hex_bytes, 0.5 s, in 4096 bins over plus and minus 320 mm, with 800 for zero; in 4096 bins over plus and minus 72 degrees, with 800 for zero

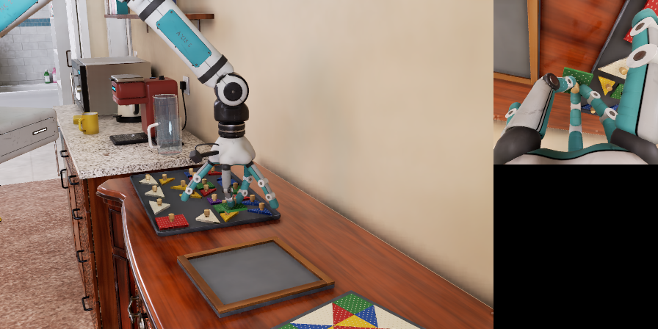R -37 413 1144, 0 100 0, 26 0 97, 10, tips 0 -13 147, 104 -34 137, 7 10 147, -8 11 147, -104 -34 136. Camera 499, 0 28 96, 100 1 0

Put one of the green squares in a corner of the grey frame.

5E06428547FD8047E1FFF800800800800800800800800800800800800800800800
